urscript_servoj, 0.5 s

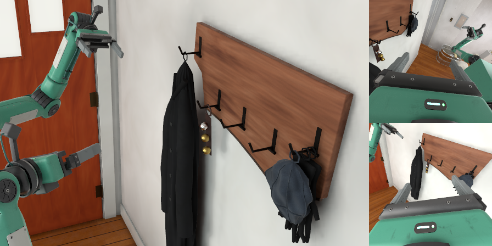R joints 36 59 49 138 -71 89 -2, 322 -352 1619, 79 60 -13, 59 -69 41, 110. L joints 74 41 -15 96 -63 87 -7, 551 223 1646, 14 -95 -29, -96 -20 18, 110. Torso joints 886. Camera 182 -1163 2087, 39 81 -44, 91 -42 4
servoj([0.6263, 1.0378, 0.8543, 2.4131, -1.2438, 1.5474, -0.0362]) # right
rq_move(0) # right
servoj([1.2834, 0.7104, -0.2639, 1.6809, -1.1059, 1.5224, -0.1293]) # left
rq_move(0) # left
set_torso([0.886])

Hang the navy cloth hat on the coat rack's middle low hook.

servoj([0.5949, 1.0214, 0.7821, 2.3983, -1.3508, 1.4998, -0.0535]) # right
rq_move(24) # right
servoj([1.2840, 0.7103, -0.2647, 1.6785, -1.1056, 1.5237, -0.1300]) # left
